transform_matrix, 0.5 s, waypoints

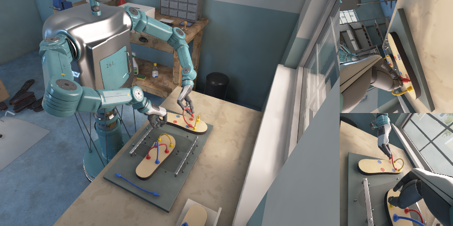R 442 -110 107, 0 0 -100, 77 64 0, 10, tips 15 29 124, 16 64 126, 6 44 74. L 526 91 75, 77 -37 -52, 49 86 11, 0, tips 15 -39 125, 16 -52 126, 6 -44 69. Base. Camera 806 -745 817, -33 68 -65, 89 46 3
right matrix: -0.641 0.767 0.001 0.442 0.767 0.641 0.000 -0.110 0.000 0.001 -1.000 0.107; gripper: 0.010; thumb: 0.015 0.029 0.124; index: 0.016 0.064 0.126; middle: 0.006 0.044 0.074
left matrix: -0.413 0.494 0.766 0.526 0.339 0.863 -0.374 0.091 -0.845 0.106 -0.524 0.075; gripper: 0.000; thumb: 0.015 -0.039 0.125; index: 0.016 -0.052 0.126; middle: 0.006 -0.044 0.069
base: 0.000 0.000 0.000

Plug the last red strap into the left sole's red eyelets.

right index: 0.016 0.065 0.126
left matrix: -0.505 0.502 0.702 0.529 0.344 0.863 -0.370 0.087 -0.792 0.055 -0.609 0.080; thumb: 0.015 -0.047 0.122; index: 0.017 -0.046 0.124; middle: 0.006 -0.044 0.067
